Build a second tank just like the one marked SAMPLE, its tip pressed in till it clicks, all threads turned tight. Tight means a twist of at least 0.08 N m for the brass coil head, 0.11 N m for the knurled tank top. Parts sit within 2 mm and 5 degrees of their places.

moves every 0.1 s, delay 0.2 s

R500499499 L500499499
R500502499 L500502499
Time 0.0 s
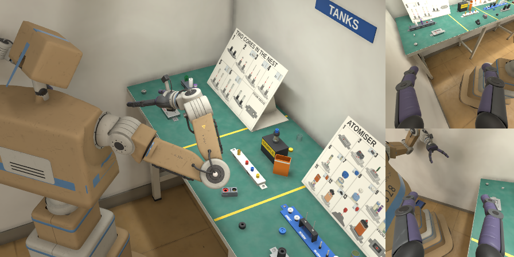C538 R459731587428535560567514573126t500426646i500574647e516743503 L360749648583556493494496400126t500575646i500426647e265732620

R499509499e500513505 L499509499e503513502
R499517499e500525509 L499518499e503524503
R500523499e500530509 L500524499e503529503
R500523499e500528507 L500523499e503527502
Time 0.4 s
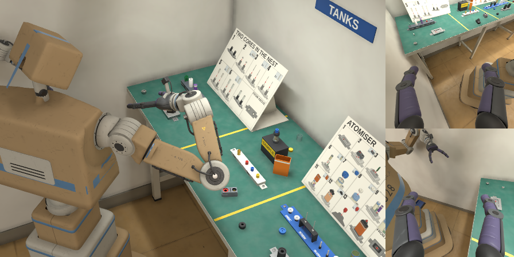C538 R459736587428535560567514573126t500426646i500574647e516749505 L360754648583556493494496400126t500575646i500426647e265738620

R499521498e500526506 L499521498e502526503
R499515498e502520506 L499514499e503523505
Re502510505 L500505499e504513505
hold
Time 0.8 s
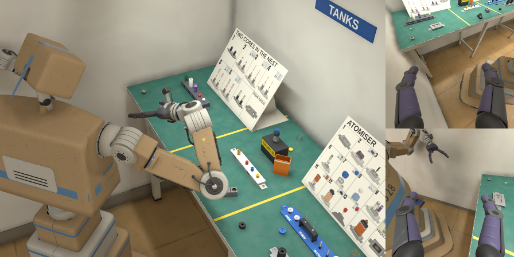C538 R459744587428535560567514572126t500426646i500574647e516760507 L360763648583556493494496400126t500575646i500426647e266748621

hold
hold
hold
R503501512497506508500t500505500i500494500 L504490495510507499500t500495500i500506500e499491502
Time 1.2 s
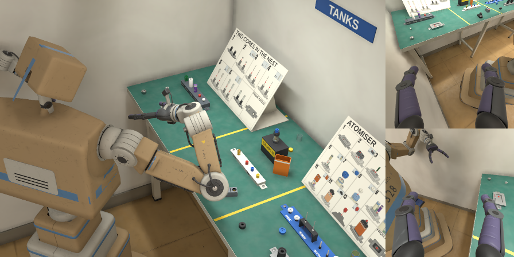C538 R459745587428535560567514573126t500426646i500574647e516761508 L360763648583556493493496400126t500575646i500426647e266749622

R507503527493513516500t500512500i500488500 L510480490522515499500t500488500i500512500e500481505
R510507542488520525500t500512500i500489500 L514472485532522499500t500488500i500512500e504478508
R510512551485523531500t500509499i500490499 L515468483538526498500t500490500i500511500e508477512
R506518556481525535500t500507500i500489500 L515467481543529499500t500493500i500511500e510476512
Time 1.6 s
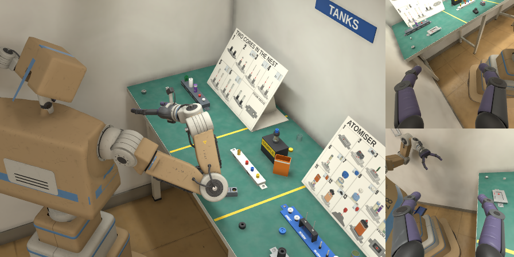C538 R461746598432527568573535559110t500436646i500563647e515765510 L363756645582557493476523406110t500564646i500437647e267743623

R501523556479524535500t500505500i500489500 L514469480545529500500t500495500i500511500e510474511
R494527555477523534500t500506500i500488500 L513473480545530502500t500495500i500511500e513472511
R488529553476519532500t500506500i500489500 L511477482544529503500t500494500i500511500e511471508
R488525554477513524500t500507500i500489500 L510482484543528504500t500493500i500511500e510471505
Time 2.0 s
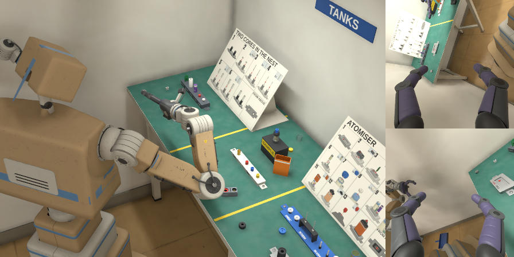C538 R463754619443519580560576524092t500443646i500552647e512772519 L369745638580560496447566447091t500556646i500448647e270735627

R490521555481506513500t500508500i500488500 L509486486543528506500t500492500i500511500e510469503
R487516557492499494500t500508500i500488500 L509491490543528508500t500492500i500512500e512469502
R481513559502492477500t500508500i500488500 L511495494543528509500t500492500i500512500e513471502
R477513557507489465500t500508500i500495500 L512502500542528511500t500492500i500505500e516474503
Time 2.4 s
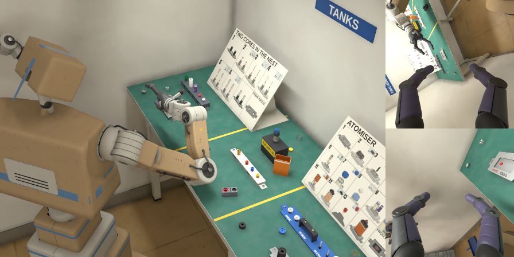C538 R458765642448528581537592492069t500453646i500538647e506778540 L373739632575566504434573520070t500547646i500461647e274722629

R476517555509489458500t500510500i500495500 L513509505541529513500t500492500i500505500e519477504
R481522553508490456500t500512500 L514518511539529515500t500488500e520482506
R487525552506492457500t500503499i500493498e479458544 L516526517538529516500t500497499i500507498e525488509
R492528550504497463500t500513497i500478493e482449538 L516533522535528517500t500486496i500523493e526492511
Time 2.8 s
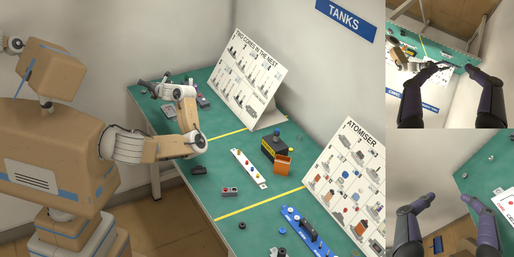C538 R449775670457548576582556512047t500466646i500529647e496765571 L379743635566573518451524584048t500535647i500470647e283709630

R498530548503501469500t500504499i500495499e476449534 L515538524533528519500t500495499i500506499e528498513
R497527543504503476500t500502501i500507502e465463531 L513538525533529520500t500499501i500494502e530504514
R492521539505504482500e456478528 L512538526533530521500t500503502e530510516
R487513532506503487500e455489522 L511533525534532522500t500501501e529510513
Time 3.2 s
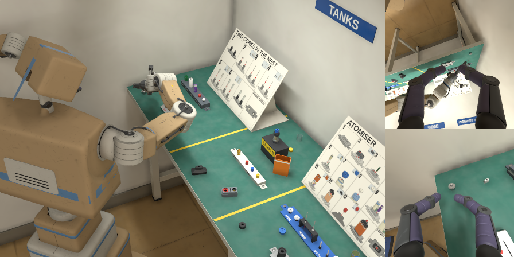C538 R447787688477560577597518516027t500474645i500517644e489749582 L385756644557577528485476596027t500526645i500483644e292707634

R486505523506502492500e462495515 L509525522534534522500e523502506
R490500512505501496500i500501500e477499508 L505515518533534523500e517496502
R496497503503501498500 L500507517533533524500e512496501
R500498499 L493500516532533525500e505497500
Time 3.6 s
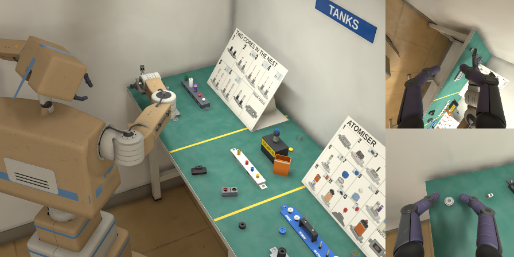C538 R442792701488557582599501514040t500471646i500528647e471743592 L389770656548577541548437561039t500528646i500473647e304708638

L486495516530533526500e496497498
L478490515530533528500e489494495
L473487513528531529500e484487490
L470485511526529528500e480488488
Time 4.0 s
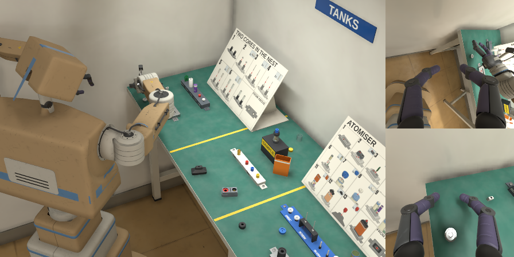C538 R442792701489556582599500513040t500471646i500528647e471743592 L384769663543574552583445508039t500528646i500473647e305706638

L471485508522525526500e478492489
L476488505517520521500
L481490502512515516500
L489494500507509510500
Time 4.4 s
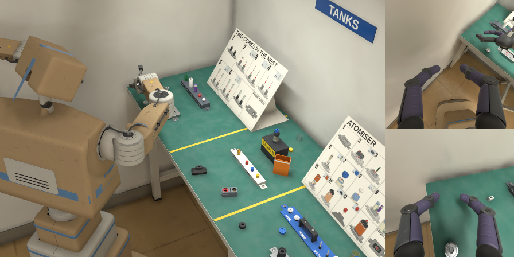C538 R441792701489556582599500513040t500471646i500528647e471743592 L371763668538569562589489456039t500528646i500473647e294701632

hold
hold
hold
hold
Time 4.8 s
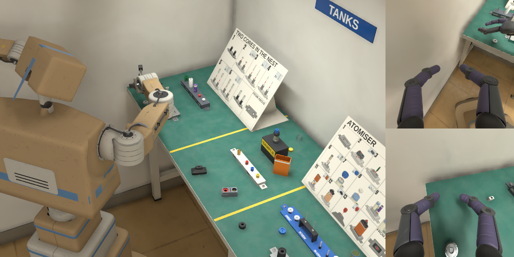C538 R441792701489556582599500513040t500471646i500528647e471743592 L368762669538568563586500449039t500528646i500472647e291701631

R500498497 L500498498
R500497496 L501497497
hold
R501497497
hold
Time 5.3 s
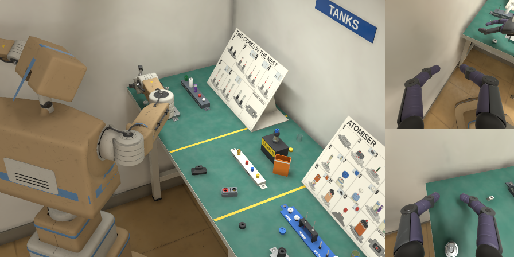C538 R441792701489556582599500513040t500471646i500528647e472743592 L368762668537568563586500449039t500528646i500472647e292701631

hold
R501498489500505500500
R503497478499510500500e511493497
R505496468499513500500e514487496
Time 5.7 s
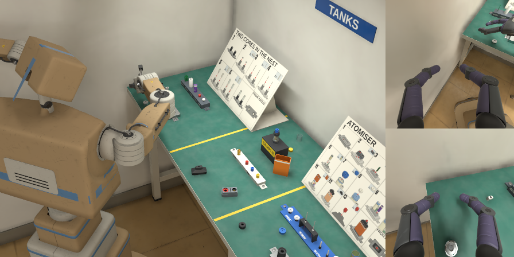C538 R442792700490556582599500512040t500471646i500528647e473742592 L368762668537568563586500449039t500528646i500472647e292701631

R506495463499515500500e512489496
R506497463500517500500e506496498
R505498468500516500500e499504500
R503501477500512499500e494507502
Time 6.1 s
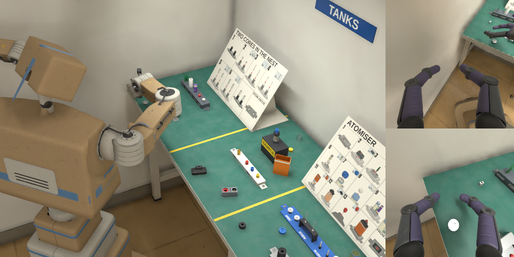C538 R444791687506557582600500493040t500471646i500528647e479739590 L368762668537568563586500449039t500528646i500472647e292701631

R503503484500509499500e493505503
R502503491e494504502
R501500496500502500500
hold
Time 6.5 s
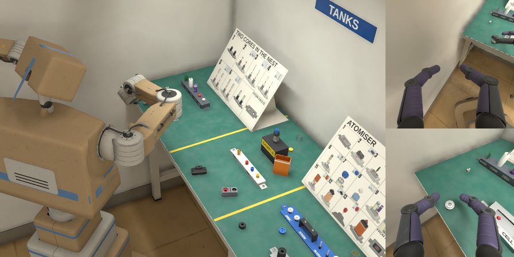C538 R445792679519556581597500477040t500471646i500528647e478741590 L368762668537568563586500449039t500528646i500472647e292701631

hold
hold
R500500499
R500502499
R500504499
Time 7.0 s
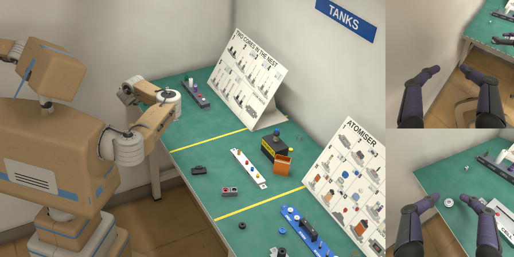C538 R446792679519556581597500476040t500471646i500528647e478741590 L368762668537568563586500449039t500528646i500472647e292701631

R501504499
R501504499
R501504498
R500504498
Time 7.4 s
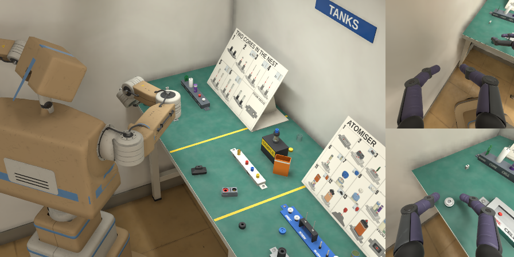C538 R445794679520556580597500476040t500471646i500528647e477742590 L368762668537568563586500449039t500528646i500472647e292701631

R500503499
R500503499
R501504499
R501504499
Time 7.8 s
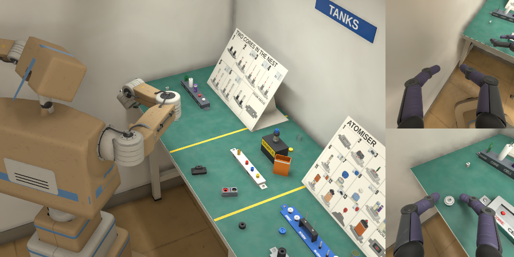C538 R445796679520556581597500476040t500471646i500528647e477743590 L368762668537568563586500449039t500528646i500472647e292701631

R500504499
R500504498
R500503498
R500502498
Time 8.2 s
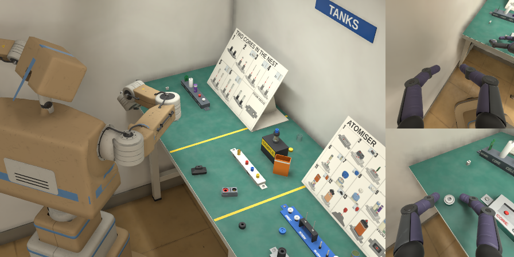C538 R445799679520556580597500476040t500471646i500528647e477744590 L368762668537568563586500449039t500528646i500472647e292701631

R500502499
R501502499
R501502499
R500502498
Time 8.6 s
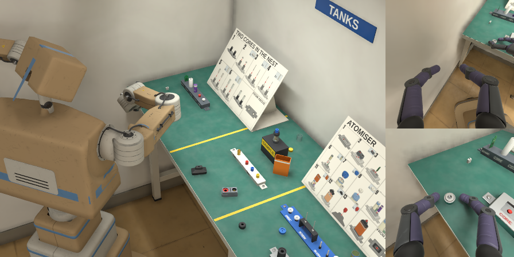C538 R445800679520556580597500476040t500471646i500528647e477744590 L368762668537568563586500449039t500528646i500472647e292701631

R500502498
R500502498
R500498499
hold
